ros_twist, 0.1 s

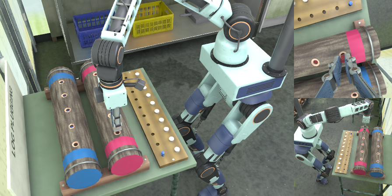R 542 160 178, 0 0 -100, -1 100 0, 11. Base. Camera 646 746 887, -24 -66 -71, -94 34 0

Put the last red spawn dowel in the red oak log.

twist: {linear: {x: 0.008, y: 0.007, z: -0.021}, angular: {x: 0.00, y: 0.00, z: 0.00}}
gripper: {position: 0.008}
cmd_vel: {linear: {x: 0.000, y: 0.000}, angular: {z: 0.00}}
